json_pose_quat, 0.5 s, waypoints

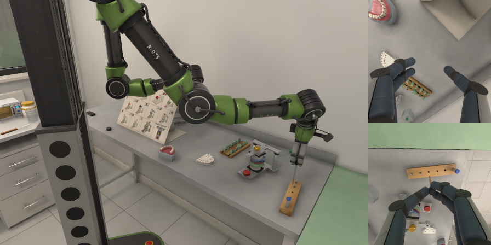R 681 -266 162, -4 -4 -100, -74 -67 5, 3, tips 0 -9 145, 12 10 146, -12 12 147. L 440 223 162, 0 0 -100, 34 94 0, 56, tips 0 37 146, 12 -36 146, -12 -36 147. Base. Camera 111 -877 639, 22 88 -41, 97 -24 0
{"right": {"position": [0.681, -0.266, 0.162], "rotation": [0.024, 0.913, -0.408, -0.009], "gripper": 0.003, "thumb": [0.000, -0.009, 0.145], "index": [0.012, 0.010, 0.146], "middle": [-0.012, 0.012, 0.147]}, "left": {"position": [0.440, 0.223, 0.162], "rotation": [0.000, 0.173, 0.985, 0.002], "gripper": 0.056, "thumb": [0.000, 0.037, 0.146], "index": [0.012, -0.036, 0.146], "middle": [-0.012, -0.036, 0.147]}, "base": [0.000, 0.000, 0.000]}

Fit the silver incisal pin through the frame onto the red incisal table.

{"right": {"position": [0.623, -0.176, 0.227], "rotation": [0.032, 0.873, -0.486, -0.017], "gripper": 0.000, "thumb": [0.000, -0.004, 0.143], "index": [0.012, 0.005, 0.144], "middle": [-0.012, 0.008, 0.145]}, "left": {"position": [0.439, 0.224, 0.162], "rotation": [0.001, 0.172, 0.985, 0.001], "index": [0.012, -0.037, 0.146], "middle": [-0.012, -0.037, 0.147]}}
